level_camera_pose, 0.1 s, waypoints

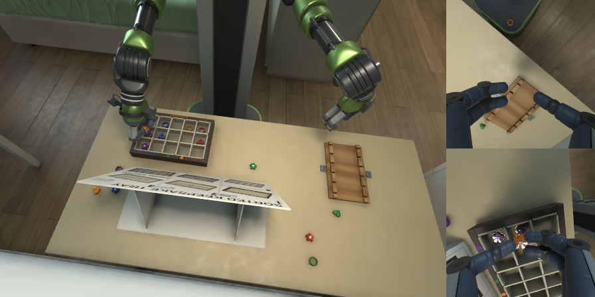R -228 679 437, 1 100 9, 30 -9 95, 12, tips 0 -16 129, 12 14 132, -12 12 131. L 376 620 435, 0 100 0, 90 0 44, 36, tips 0 27 130, 12 -26 131, -12 -26 131. Base. Camera 730, 3 88 48, 100 -3 0
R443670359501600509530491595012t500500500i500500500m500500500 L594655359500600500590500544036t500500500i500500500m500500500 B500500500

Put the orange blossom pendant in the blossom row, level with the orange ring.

R471670347502599510516490598000t500504498i500494497m500497499 L594655359500600500590500543037
